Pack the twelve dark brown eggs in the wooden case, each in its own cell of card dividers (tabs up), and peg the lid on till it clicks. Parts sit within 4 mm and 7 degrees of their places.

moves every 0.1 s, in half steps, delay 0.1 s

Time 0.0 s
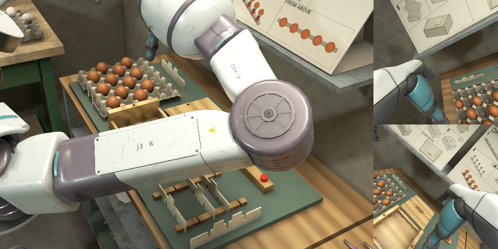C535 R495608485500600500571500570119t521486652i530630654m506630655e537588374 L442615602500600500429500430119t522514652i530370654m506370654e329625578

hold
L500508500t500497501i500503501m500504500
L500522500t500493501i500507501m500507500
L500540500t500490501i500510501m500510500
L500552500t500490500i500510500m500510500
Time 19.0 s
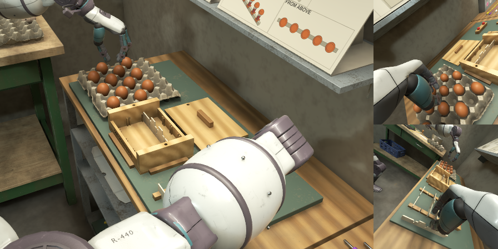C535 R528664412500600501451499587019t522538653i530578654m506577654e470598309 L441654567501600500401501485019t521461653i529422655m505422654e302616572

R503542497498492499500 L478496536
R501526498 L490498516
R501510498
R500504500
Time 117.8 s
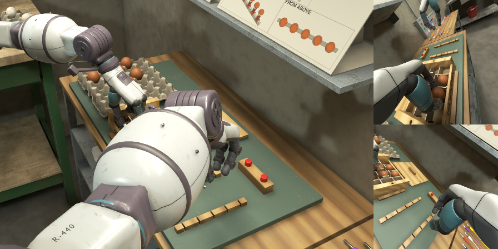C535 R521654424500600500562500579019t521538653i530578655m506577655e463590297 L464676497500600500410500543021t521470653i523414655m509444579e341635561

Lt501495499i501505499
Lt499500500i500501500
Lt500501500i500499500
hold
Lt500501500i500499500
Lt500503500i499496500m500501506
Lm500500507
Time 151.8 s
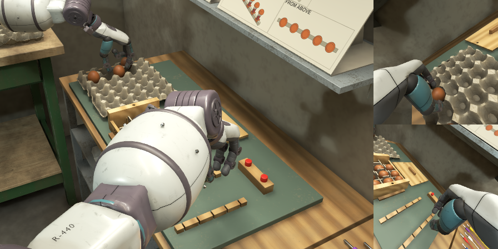C535 R521654424500600500562500579019t521538653i530578655m506577655e463590297 L443676586500600500413500451028t521475653i522408655m509445593e305624570

hold
hold
Lt500498500i500502500
Lt500495500i501505500
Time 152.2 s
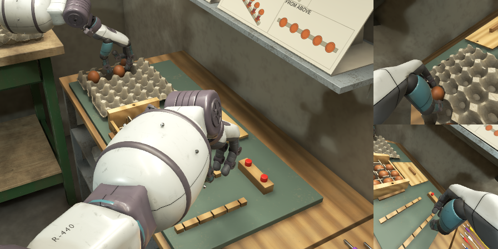C535 R521654424500600500562500579019t521538653i530578655m506577655e463590297 L443677586500600500413500451028t521475653i522408655m509445593e305624570

Li501505500
Lt500496500i501505500
Lt500497500i499500500
Lt500497500
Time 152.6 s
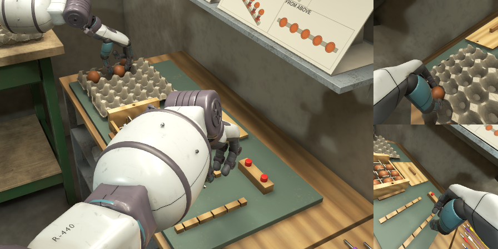C535 R521654424500600500562500579019t521538653i530578655m506577655e463590297 L443676586500600500413500451021t521470653i522412655m509445593e305624570

Lt500499500i500504499
Lt500496499i501509498m500500497
Lt501492498i502512498m500501496
Lt501491498m500500496
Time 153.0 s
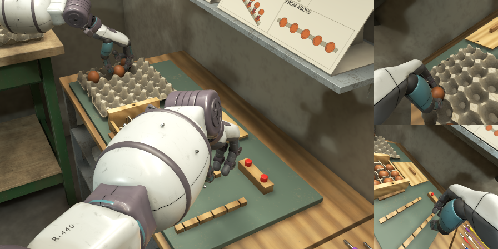C535 R521654424500600500562500579019t521538653i530578655m506577655e463590297 L443676586500600500413500451020t521470653i522414654m509446590e305624570

Lm500500496
Lm500500496
Lm500500496
Lm500500496
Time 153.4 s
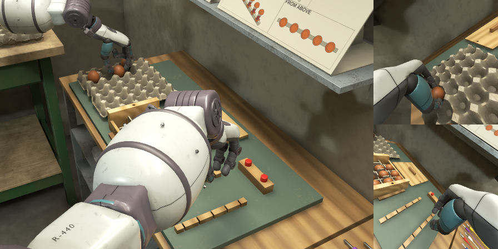C535 R521654424500600500562500579019t521538653i530578655m506577655e463590297 L443676586500600500413500451019t522469653i523414655m509446585e305624570

hold
L501496498m500500496
L501472498
L501442496
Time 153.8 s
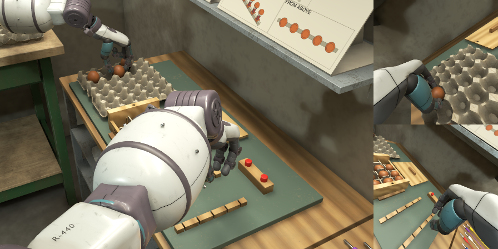C535 R521654424500600500562500579019t521538653i530578655m506577655e463590297 L443675586500600500413500451019t522470653i523414655m509445581e305624570

L509424482t501491498m500499498e512472507
L522428458e525474507
L538454434e543490501
L549484416e553508496
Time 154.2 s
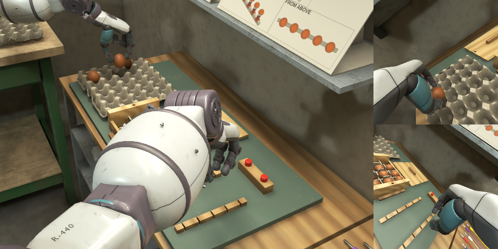C535 R521653424500600500562500579019t521538653i530578655m506577655e463590297 L447661578500600500413500451020t522470653i523414655m509445579e310620571

L553500409e562514492
L553500409e565514490
L552498406e568514487
L550500406500498500500e571516484
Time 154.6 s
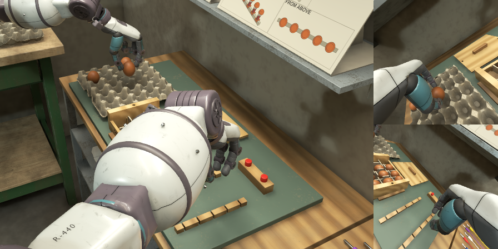C535 R521654424500600500562500579019t521538653i530578655m506577655e463590297 L458661559500600500413500451020t522470653i523414655m509444579e323623569

L552500406e571514482
L552502408e576512479
L552500408e575512477
L552500408e576512473
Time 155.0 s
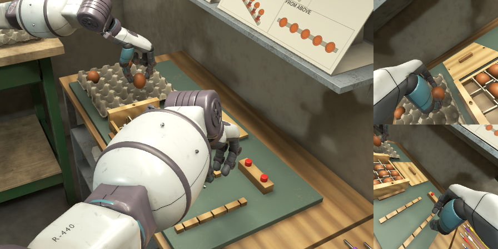C535 R521654424500600500562500579019t521538653i530578655m506577655e463590297 L469661539500600500413500450020t522470653i523414655m509444579e339625564

L551500410e577512469
L547504417e570510469
L535518439e548512476
L520528464
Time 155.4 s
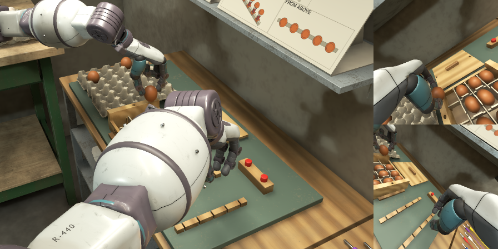C535 R521654424500600500562500579019t521538653i530578655m506577655e463590297 L479662522500600500413500450020t522470653i523414655m509444579e353628558

L506524485
L501512496
L499506502
hold
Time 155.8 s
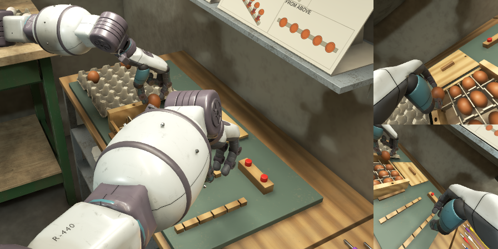C535 R521654424500600500562500579019t521538653i530578655m506577655e463590297 L480666520500600500413500450020t522470653i523414655m509444579e354630557

L500502500
hold
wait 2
L499512502
L499524502
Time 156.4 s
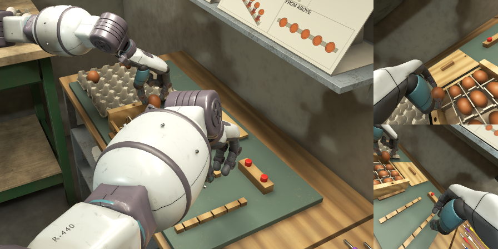C535 R521654424500600500562500579019t521538653i530578655m506577655e463590297 L480667520500600500413500450020t522470653i523414655m509444579e354630557

L499532502
L499530502
L500528500
L500526500
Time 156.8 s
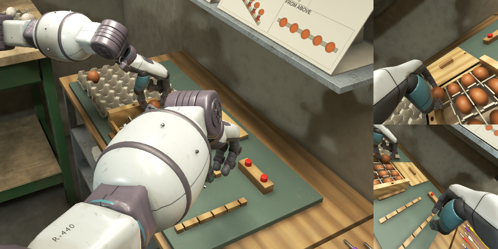C535 R521654424500600500562500579019t521538653i530578655m506577655e463590297 L480673521500600500413500450020t522470653i523414655m509444579e352633556

L501518498
hold
hold
hold
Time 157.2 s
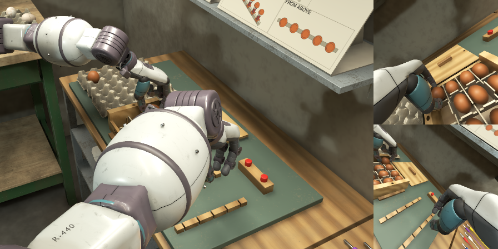C535 R521654424500600500562500579019t521538653i530578655m506577655e463590297 L480676521500600500413500450020t522470653i523414655m509444579e352635556

Lt500495499i500505499
Lt500499500i500501500
Lt500501500i500499500
hold
Lt500501500i500499500
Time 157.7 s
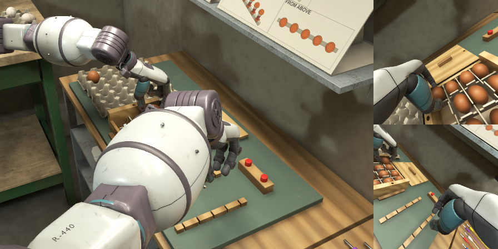C535 R521654424500600500562500579019t521538653i530578655m506577655e463590297 L480676521500600500413500450021t521471653i523413655m509444579e352635556

Lt500503500i500498500m500501505
Li500498500m500500507
Lm500500507
L498484501i499499500m500500508e498488506
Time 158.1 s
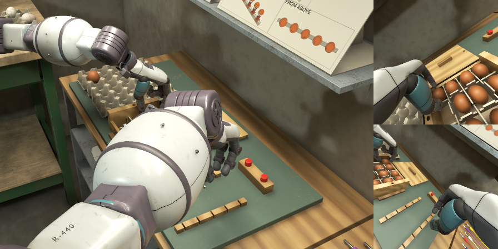C535 R521654424500600500562500579019t521538653i530578655m506577655e463590297 L480676521500600500413500450025t521473653i523411655m509445585e352635556

L498456501m500500506e504474509
L486438513m500501504e491468516
L465440532m500500502e467470524
L442458553500500500500m500500502e437476533
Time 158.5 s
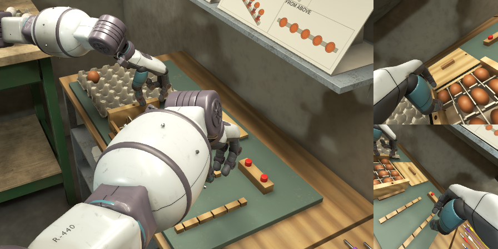C535 R521654424500600500562500579019t521538653i530578655m506577655e463590297 L477665524500600500413500450025t521473653i522410655m509446591e350629559

L428480568e418484536
L423498572e406490535
L423500572e403488530
L423498572e402484526
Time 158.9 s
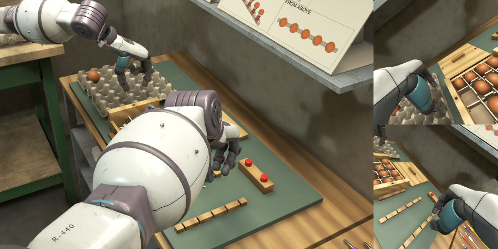C535 R521653424500600500562500579019t521538653i530578655m506577655e463590297 L461663538501600500413501450025t521473653i522410655m509446593e331626566

L421500572e401484521
L421502572e402482517
L421502572e403480513
L423498572e404476510
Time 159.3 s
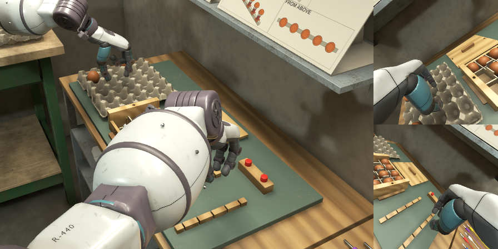C535 R521654424500600500562500579019t521538653i530578655m506577655e463590297 L444663553500600500413501450025t521473653i522410655m509446593e310622570

L423500572e405474506
L423500571e406474502
L426502569e414474498
L439508558500502500500e429478495
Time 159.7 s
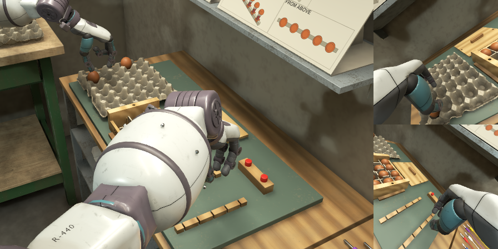C535 R521654424500600500562500579019t521538653i530578655m506577655e463590297 L428663568500600500413500450025t521473653i522410655m509446593e290617571

L459520539
L478528521
L494518509
L499510502
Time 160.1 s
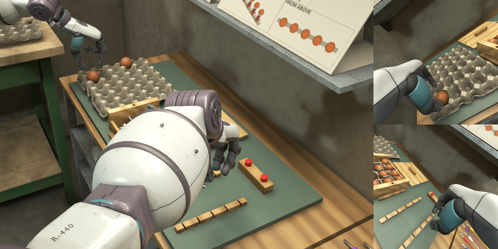C535 R521654424500600500562500579019t521538653i530578655m506577655e463590297 L422667574501600500413501451025t521473653i522410655m509446593e283615570

hold
L500502500
L500502500
L500502500
hold
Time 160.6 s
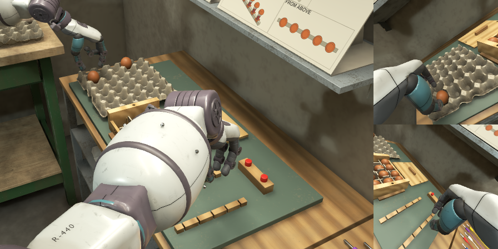C535 R521654424500600500562500579019t521538653i530578655m506577655e463590297 L422668574500600500413500451025t521473653i522410655m509446593e283616570

hold
L500518500t500502500i500498500
L500536500499498502500
L500544500
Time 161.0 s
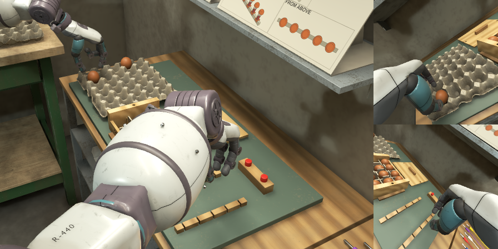C535 R521654424500600500562500579019t521538653i530578655m506577655e463590297 L422671574500600500413500451027t521475653i522409655m509446593e284617569

L502536501
L500522500
hold
hold
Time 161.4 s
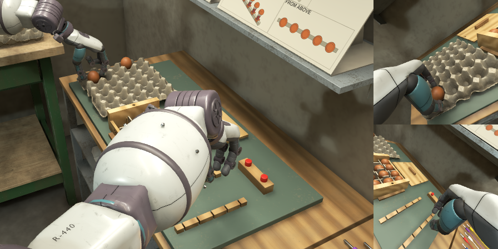C535 R521654424500600500562500579019t521538653i530578655m506577655e463590297 L422676574499600500413500450028t521475653i522409655m509446593e284619569

hold
Lt500499500i500502500
Lt500495500i500505500
hold
Li500505500
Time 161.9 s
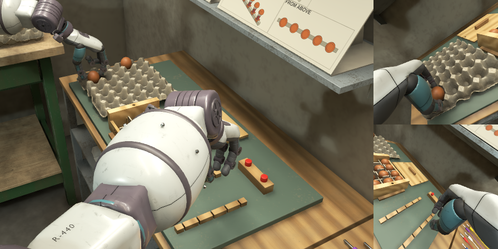C535 R521654424500600500562500579019t521538653i530578655m506577655e463590297 L422676574499600500413500450022t521471653i522412655m509446593e284619569

Lt500497501i500500499
Li500499500
Lt500499500i500504500
Lt500496498i501508499m500500497
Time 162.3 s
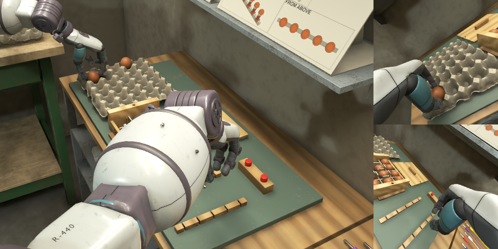C535 R521654424500600500562500579019t521538653i530578655m506577655e463590297 L422676574499600500413500450021t521470654i522412655m509446593e284619569

Lt501492498i502512498m500501496
Lt501491498m500500496
Lt501490498i501510498m500500496
Lm500500496
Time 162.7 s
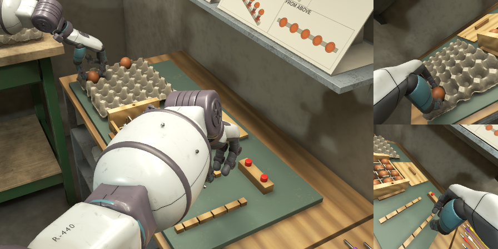C535 R521654424500600500562500579019t521538653i530578655m506577655e463590297 L422676574499600500413500450019t521470653i523415655m509446588e284619569

Li501510498m500500496
Lm500500496
hold
L500496500m500500496
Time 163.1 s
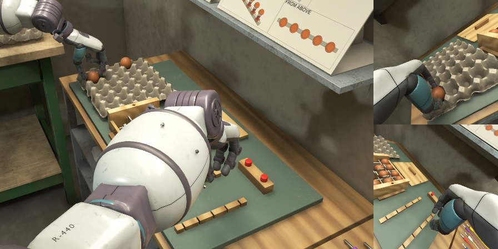C535 R521654424500600500562500579019t521538653i530578655m506577655e463590297 L422676574499600500413500450019t521470653i523415655m509446583e284619569

L500472500
L501442496
L509424482m500499498e511476507
L519428460
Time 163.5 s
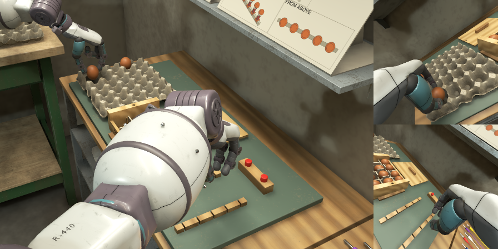C535 R521653424500600500562500579019t521538653i530578655m506577655e463590297 L422666572500600500413500450019t521470653i523415655m509445580e285616570

L536452435
L546482415
L552500408500500500500
L550500406e574522501
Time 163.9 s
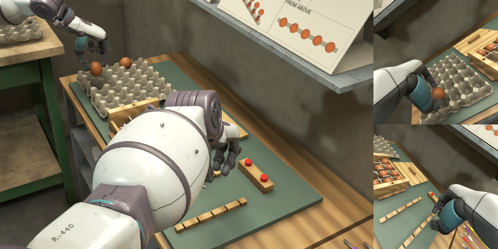C535 R521654424500600500562500579019t521538653i530578655m506577655e463590297 L431660556500600500413500450019t521470653i523415655m509445579e296619571

L548500405e579518498
L548498405e582520495
L550498406e587522490
L550500406e589524486
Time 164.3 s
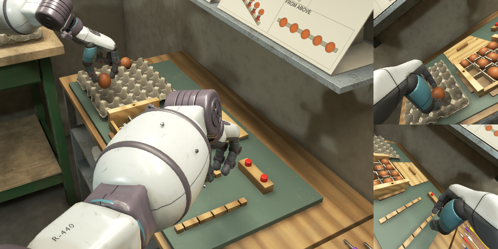C535 R521654424500600500562500579019t521538653i530578655m506577655e463590297 L441660536500600500413500450019t521470653i523415655m509445579e314623570

L552500408e591522483
L550500408e593520479
L547502409e590520474
L543504416e582518472
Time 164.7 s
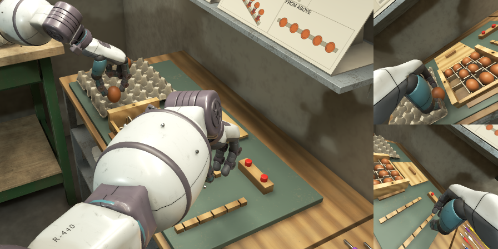C535 R521654424500600500562500579019t521538653i530578655m506577655e463590297 L452660517500600500413500450019t521470653i523415655m509445579e333627565

L533518438e558518478
L520528464
L508524486
L501512496
